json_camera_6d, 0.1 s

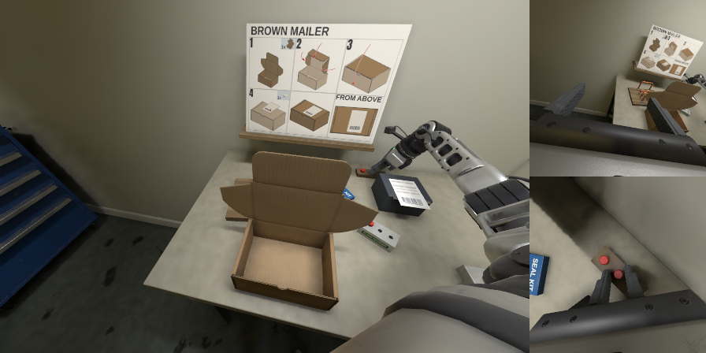R 424 -28 687, -30 46 83, 71 -47 52, 25. L -375 30 107, 24 -39 89, 97 13 -20, 110. Base. Head -22 42. Camera 471, 0 -74 -67
{"right": {"position": [0.424, -0.028, 0.687], "rotation": [-0.633, -0.752, 0.185, 0.713, -0.472, 0.519], "gripper": 0.025}, "left": {"position": [-0.375, 0.030, 0.107], "rotation": [0.033, -0.910, -0.413, 0.971, 0.127, -0.202], "gripper": 0.110}, "base": [0.000, 0.000, 0.000], "head": [-0.383, 0.732]}

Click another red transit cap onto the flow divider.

{"right": {"position": [0.425, -0.028, 0.687], "rotation": [-0.633, -0.752, 0.185, 0.713, -0.472, 0.519], "gripper": 0.000}, "left": {"position": [-0.375, 0.030, 0.107], "rotation": [0.033, -0.910, -0.413, 0.971, 0.127, -0.202], "gripper": 0.110}, "base": [0.000, 0.000, 0.000], "head": [-0.381, 0.732]}
